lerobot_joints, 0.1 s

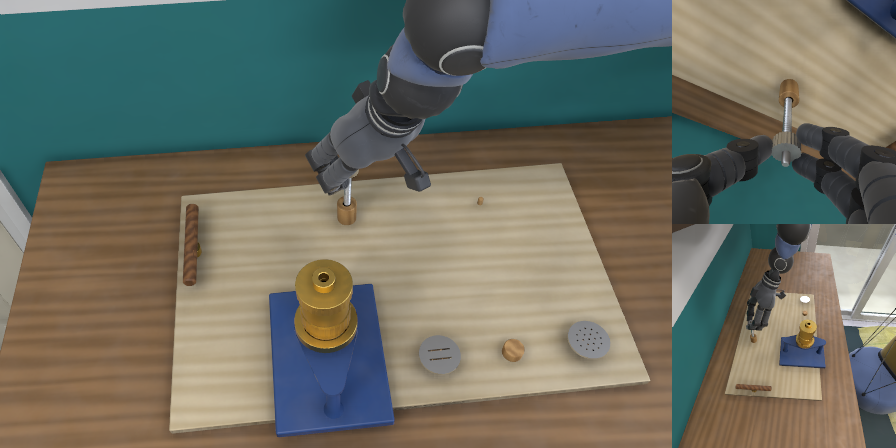R joints 119 34 -122 103 -58 -5 63, 918 -180 915, 45 3 -89, -8 100 -1, 19, tips 0 -21 176, 15 21 178, -15 19 178. Torso joints 548. Camera 424 88 1551, 53 -26 -81, -46 -89 -1
{"j1.pos": 118.7, "j2.pos": 33.6, "j3.pos": -121.7, "j4.pos": 102.6, "j5.pos": -58.1, "j6.pos": -5.1, "j7.pos": 62.9, "grip.pos": 12, "thumb_x.pos": 0.0, "thumb_y.pos": -21.4, "thumb_z.pos": 176.3, "index_x.pos": 15.2, "index_y.pos": 20.8, "index_z.pos": 178.1, "middle_x.pos": -15.2, "middle_y.pos": 18.9, "middle_z.pos": 178.1, "t1.pos": 548.3}

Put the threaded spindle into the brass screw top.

{"j1.pos": 121.1, "j2.pos": 33.6, "j3.pos": -121.5, "j4.pos": 104.0, "j5.pos": -59.2, "j6.pos": -3.6, "j7.pos": 64.0, "grip.pos": 2, "thumb_x.pos": 0.0, "thumb_y.pos": -13.4, "thumb_z.pos": 173.3, "index_x.pos": 15.2, "index_y.pos": 15.2, "index_z.pos": 176.7, "middle_x.pos": -15.2, "middle_y.pos": 12.2, "middle_z.pos": 176.1, "t1.pos": 548.4}
